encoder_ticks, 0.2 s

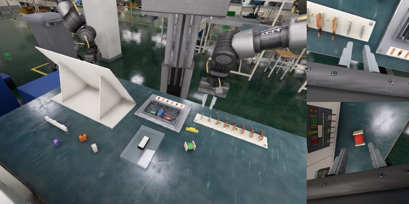R joints 49 84 -118 127 -27 -38 6, 160 -454 78, -1 0 -100, -97 -26 1, 46. L joints 72 20 -126 124 -63 -37 -2, 293 181 78, 0 0 -100, -20 -98 0, 24. Torso joints 921. Base. Camera 858 60 502, -76 -17 -62, -25 97 3
2602,3001,704,3496,1742,1611,2112,46,2862,2280,617,3458,1335,1622,2029,24,921,0,0,2048

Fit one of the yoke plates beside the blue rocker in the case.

2595,3006,699,3503,1759,1602,2101,46,2860,2279,613,3469,1331,1610,2042,24,921,19,0,2022
